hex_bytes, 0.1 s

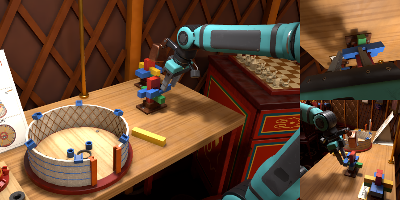R 107 507 1062, -26 94 24, -68 0 -74, 47. Camera 611, 3 48 88, 100 -7 0

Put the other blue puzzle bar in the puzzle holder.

7F180F804811802827AA6
